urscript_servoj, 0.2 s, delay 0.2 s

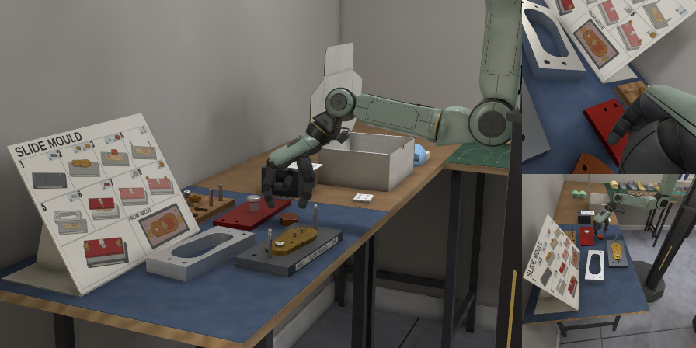R joints -37 -5 104 18 -64 -30, 394 332 54, 2 3 -100, 44 90 3, 33, tips 20 20 148, 20 92 150, 8 52 90, -13 48 80. Torso joints 779. Base. Camera -1077 1223 545, 85 -47 -24, -49 -87 0
servoj([-0.6468, -0.0912, 1.8152, 0.3173, -1.1223, -0.5222])
rq_move(181)
set_thumb([0.020, 0.020, 0.148])
set_index([0.020, 0.092, 0.150])
set_middle([0.008, 0.052, 0.090])
set_ring([-0.013, 0.048, 0.080])
set_torso([0.779])
set_base([0.000, 0.000, 0.0000])

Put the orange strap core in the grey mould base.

servoj([-0.6361, -0.0792, 1.7751, 0.3178, -1.1285, -0.5376])
rq_move(182)
set_base([0.000, 0.000, -0.0002])
